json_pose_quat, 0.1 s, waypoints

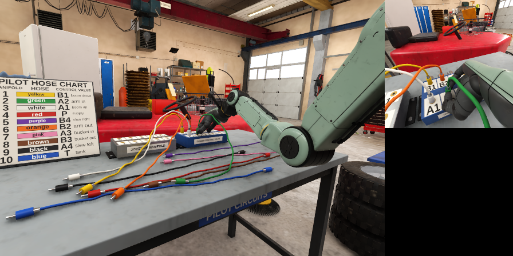R 771 -213 916, 45 43 -78, 69 -72 1, 2, tips 22 40 129, 25 68 132, 8 54 75, -13 52 67. Camera 133 435 1100, 71 -68 -18, -69 -73 4
{"arm": {"position": [0.771, -0.213, 0.916], "rotation": [0.120, -0.875, -0.355, -0.306], "gripper": 0.002, "thumb": [0.022, 0.040, 0.129], "index": [0.025, 0.068, 0.132], "middle": [0.008, 0.054, 0.075], "ring": [-0.013, 0.052, 0.067]}}

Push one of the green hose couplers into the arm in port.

{"arm": {"position": [0.773, -0.211, 0.907], "rotation": [0.121, -0.876, -0.354, -0.305], "gripper": 0.000, "thumb": [0.025, 0.063, 0.116], "index": [0.029, 0.046, 0.117], "middle": [0.008, 0.055, 0.074], "ring": [-0.014, 0.052, 0.067]}}
